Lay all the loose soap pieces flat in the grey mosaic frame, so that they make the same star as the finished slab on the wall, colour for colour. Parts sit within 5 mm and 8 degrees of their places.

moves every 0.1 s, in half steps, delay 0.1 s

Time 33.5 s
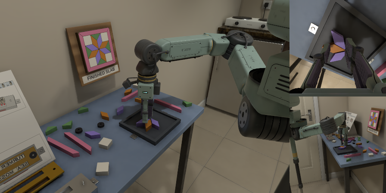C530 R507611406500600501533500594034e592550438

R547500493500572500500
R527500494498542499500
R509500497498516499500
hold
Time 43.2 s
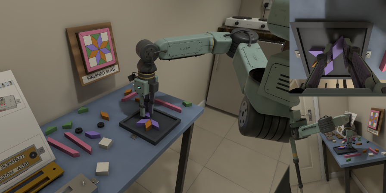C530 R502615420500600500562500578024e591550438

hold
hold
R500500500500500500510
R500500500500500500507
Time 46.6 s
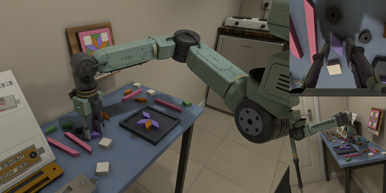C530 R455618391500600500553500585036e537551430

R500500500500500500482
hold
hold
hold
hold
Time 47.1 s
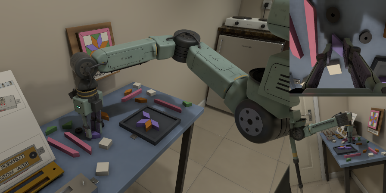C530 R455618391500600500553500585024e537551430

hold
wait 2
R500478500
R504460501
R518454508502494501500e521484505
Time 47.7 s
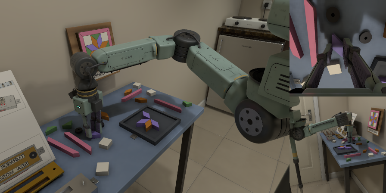C530 R455615391500600500553500585024e537549429

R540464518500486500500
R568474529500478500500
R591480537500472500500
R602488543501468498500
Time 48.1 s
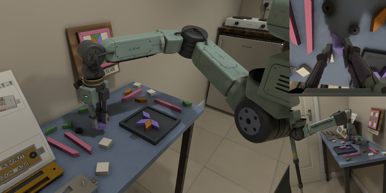C530 R468608396499600500541500591024e551547434

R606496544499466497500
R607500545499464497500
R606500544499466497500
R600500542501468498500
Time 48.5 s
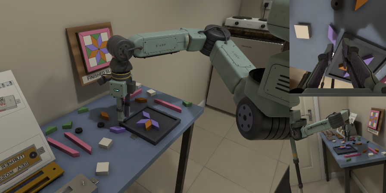C530 R489607405499600500518500598018e574548439

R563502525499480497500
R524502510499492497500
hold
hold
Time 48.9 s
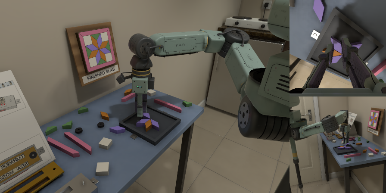C530 R497607409500600500509500600018e583550439

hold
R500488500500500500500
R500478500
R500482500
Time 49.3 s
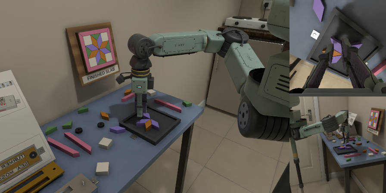C530 R497606409500600500509500600018e583549439

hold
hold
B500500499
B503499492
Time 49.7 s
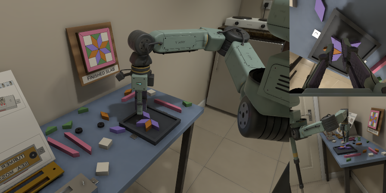C530 R497604409500600500509500600018e583548439

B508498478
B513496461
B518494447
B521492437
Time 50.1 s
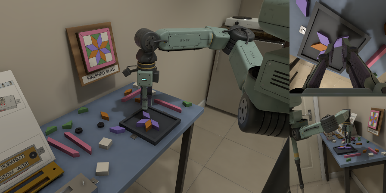C530 R509604427500600500521500598018e594548445

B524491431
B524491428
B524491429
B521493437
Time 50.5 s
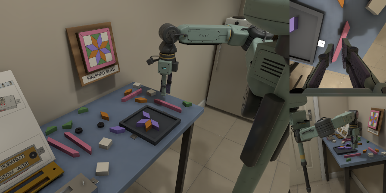C530 R533604455500600500540500592018e620549456

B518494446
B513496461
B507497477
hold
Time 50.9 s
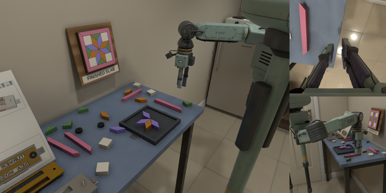C530 R547604467500600500549501587018e636549459

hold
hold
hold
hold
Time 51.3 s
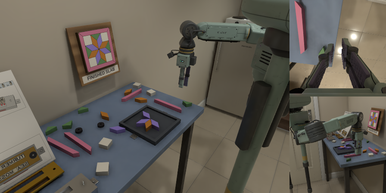C530 R546604467500600500549500587018e636548459

R491500490500484500512
R477502480500464500500
R467504468500444500500
R458506461500432500500
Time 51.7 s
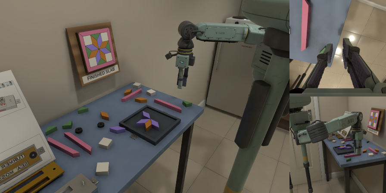C530 R543605463500600500529500596029e633550461

R454506455500424500500
R454504455500424500500
R456504456500426500500
R455504458500426500500
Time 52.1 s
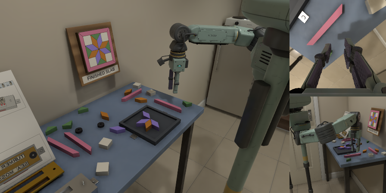C530 R532606453500600500469500595030e622553466

R452504454500424500500
R452504454500422500500
R454504455500424500500
R455504458498424499500
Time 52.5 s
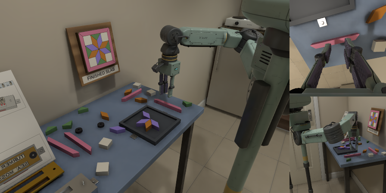C530 R523607444501600501424500565030e610556470

R455504458498424499500
R453506457499424502500
R454506455499426502500
R456504456500424500500e434520503
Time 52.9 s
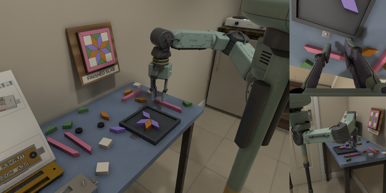C530 R514607436500600500403500524030e596559472

R456504456500424500500
R453504457500424500500
R453504457500424500500
R454504455500422500500
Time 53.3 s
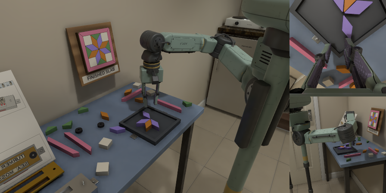C530 R504608426501600500407501463030e582562471

R454504455499424502500e444482485
R456504456499426502500e448480485
R455504458499424502500e444494483
R454506455500424500500
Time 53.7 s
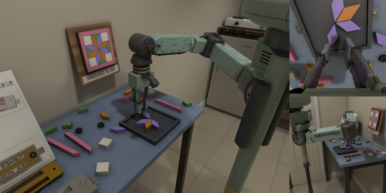C530 R496609418500600500434500425030e570560468

R453506457500424500500
R455504458500424500500
R455506458499424502500
R454506455499424502500
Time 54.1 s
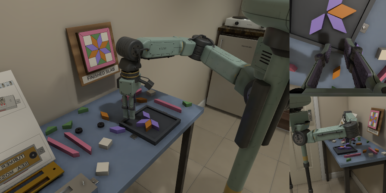C530 R486610409500600500482500402030e557562463

R457508458499430502500
R460508461500436500500
R472510471500450500500
R481508481499466502500
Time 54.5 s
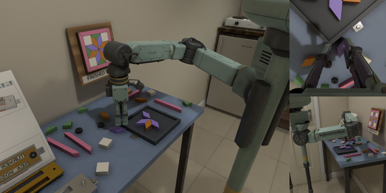C530 R478612401501600500527500404030e547564458

R491504490499484502500
hold
hold
R500500500500500500500
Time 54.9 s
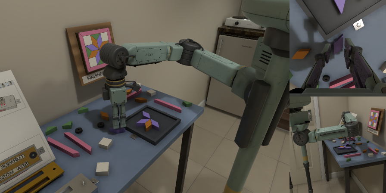C530 R477613400500600500534500406030e546564457

R500502500
R500512500
R501522498
R501526498
R502524501500498500500
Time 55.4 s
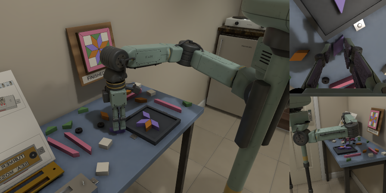C530 R477617400500600500534500406030e546566457

R502514501
R500506500
hold
hold
R500500500500500500488
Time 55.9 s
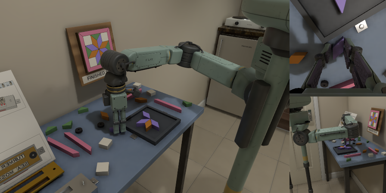C530 R477618400500600500535500406030e546567457

hold
hold
hold
hold
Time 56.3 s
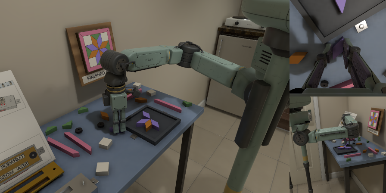C530 R477618400500600500535500406024e546567457

hold
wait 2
R500480500
R502460501500504500500
R508458503500518500500
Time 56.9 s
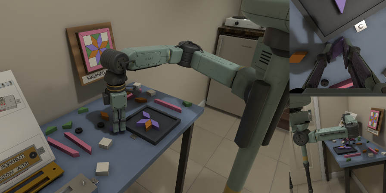C530 R477614400500600500534500406024e546565457

R516472508500534500500
R525480513500552500500
R533482515500566500500
R537486515500574500500
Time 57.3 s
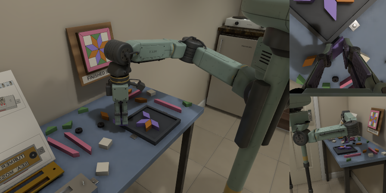C530 R482609402499600500501500400024e551561460

R539490515500576500500e536490518
R539492517501576498500
R537494517499574497500
R535496516498574499500
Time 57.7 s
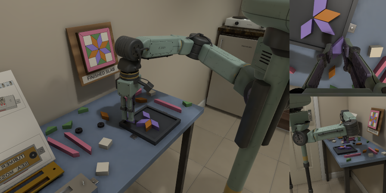C530 R490607405500600500450500414024e558558463

R537498515500574500500
R537498515500576500500
R537500517500576500500
R537500517498574499500
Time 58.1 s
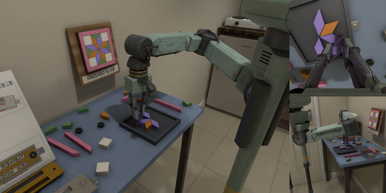C530 R497607408499600500413500451024e567555466

R537502517498574499500
R537500517501576498500
R537502515501574498500
R537502515500574500500
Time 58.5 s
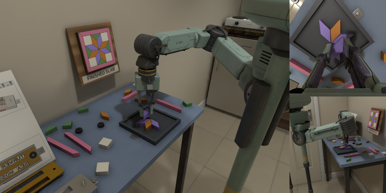C530 R506608412500600500400500508024e576550467

R539504517500574500500
R535506516500570500500
R532506513500564500500
R524506510498550499500
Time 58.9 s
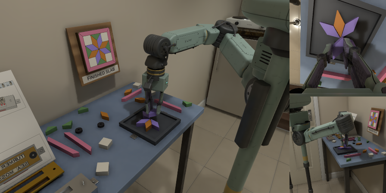C530 R513609415500600500415500553024e585546468

R516504508498534499500
R507504504
R502502501501504498500
hold
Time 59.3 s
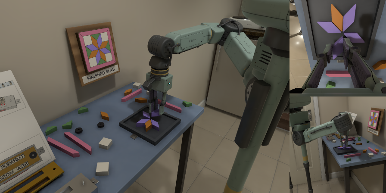C530 R514609416500600500422501562024e588545468

hold
hold
R501504498501500503500
R499508496
R499512496
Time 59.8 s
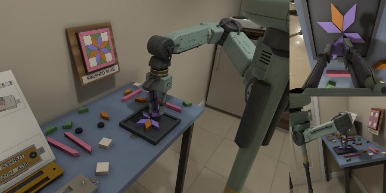C530 R514610415500600500422500562024e588545468

R499512497
R500512500
R500510500
R500512500
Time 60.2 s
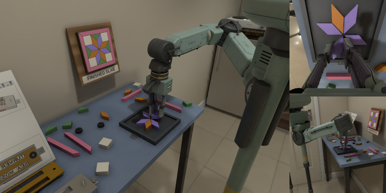C530 R514612415500600500422500562024e587546468

R501510498
hold
R500500500
hold
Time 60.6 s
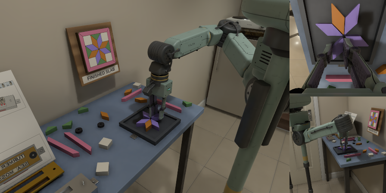C530 R514614415500600500422500562024e587547468

hold
R500500500500502500510
R500500500500502500507
hold
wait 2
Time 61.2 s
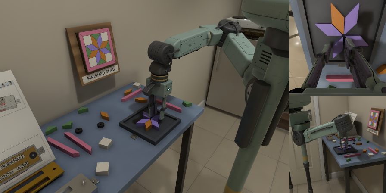C530 R514614415500600500422500563031e587547468

hold
R500490500
R500480500
R500468500
R500464500
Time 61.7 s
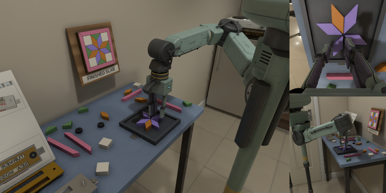C530 R514609415500600500422499563031e587545468

R500464500
R500472500
R500484500
hold
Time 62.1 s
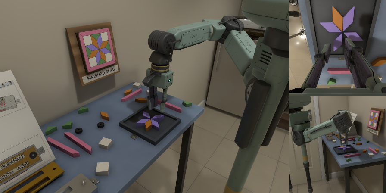C530 R514604415500600500422500563031e588543467

hold
hold
B498500504
B495501515
B489503530
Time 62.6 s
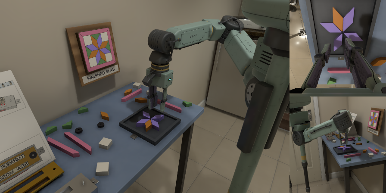C530 R512604411500600500421500561031e586543466

B484504546
B479505559
B476505567
B474506571
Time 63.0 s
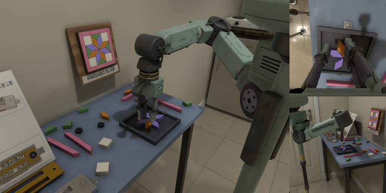C530 R499604385500600500411500546031e565543453

B474506572
R500498500 B476505567
B479504559
B483504548
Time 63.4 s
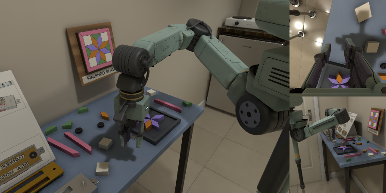C530 R491604355500600500404500530031e542542432

B488503533
B495502515
hold
hold
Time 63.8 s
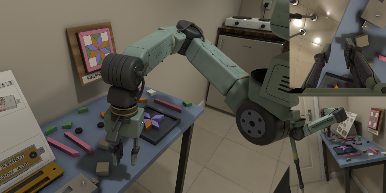C530 R489604347500600501403500525031e535542425

hold
hold
hold
R488502517496514501521
R475504536491532503500
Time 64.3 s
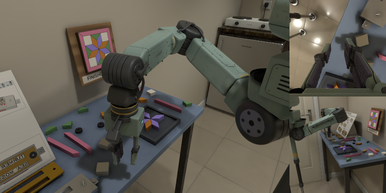C530 R488604348499600499404500528031e536543426

R462506557485550506500
R454506567484560509500
R450506574484566511500
R449506576485566514500
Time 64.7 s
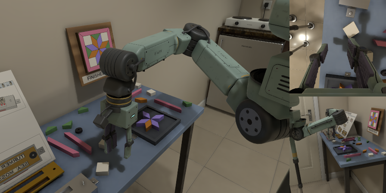C530 R480605361492599490423500564052e548546432

R449506578487568515500
R449508578490568518500
R447506577492568518500
R447506577493568521500
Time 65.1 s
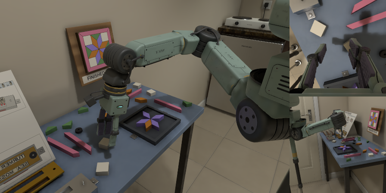C530 R469607377476596490461500592052e558548436

R449506578495568521500
R448506580499568521500
R449504578502566520500
R449504576504566520500e489490494
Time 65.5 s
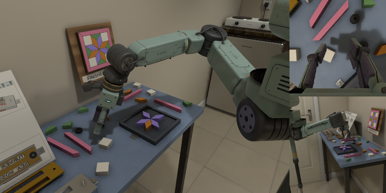C530 R460608392462592501503500600052e561546436

R449506578506568521500
R448506580508568520500
R448504580512568521500e451518494
R449506578514568520500e439530492
